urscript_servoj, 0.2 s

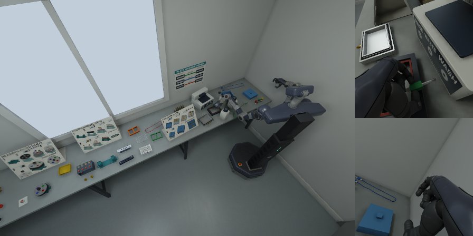R joints 23 43 0 115 38 -96 -3, 529 -230 333, 43 28 -86, 87 14 48, 36, tips 15 12 112, 15 82 113, 6 43 74, -10 40 66, -21 39 59. L joints 8 39 15 65 -39 -87 102, 568 451 39, 41 3 -91, 45 -87 18, 4, tips 17 -33 107, 19 -58 107, 6 -45 62, -10 -43 56, -22 -42 50. Torso joints 580. Base. Camera -683 1164 1580, 59 -10 -80, -18 -98 -1
servoj([0.3943, 0.7565, -0.0023, 2.0044, 0.6712, -1.6817, -0.0499]) # right
rq_move(160) # right
set_thumb([0.015, 0.012, 0.112]) # right
set_index([0.015, 0.082, 0.113]) # right
set_middle([0.006, 0.043, 0.074]) # right
set_ring([-0.010, 0.040, 0.066]) # right
set_little([-0.021, 0.039, 0.059]) # right
servoj([0.1375, 0.6863, 0.2618, 1.1353, -0.6807, -1.5117, 1.7813]) # left
rq_move(245) # left
set_thumb([0.017, -0.033, 0.107]) # left
set_index([0.019, -0.058, 0.107]) # left
set_middle([0.006, -0.045, 0.062]) # left
set_ring([-0.010, -0.043, 0.056]) # left
set_little([-0.022, -0.042, 0.050]) # left
set_torso([0.580])
set_base([0.000, 0.000, 0.0000])

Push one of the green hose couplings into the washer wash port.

rq_move(159) # right
set_thumb([0.014, 0.012, 0.112]) # right
set_middle([0.006, 0.043, 0.075]) # right
set_ring([-0.010, 0.041, 0.065]) # right
servoj([0.1369, 0.6852, 0.2617, 1.1376, -0.6802, -1.5119, 1.7803]) # left
rq_move(255) # left
set_thumb([0.019, -0.043, 0.102]) # left
set_index([0.020, -0.049, 0.103]) # left
set_little([-0.021, -0.042, 0.050]) # left
set_base([0.000, 0.000, 0.0001])
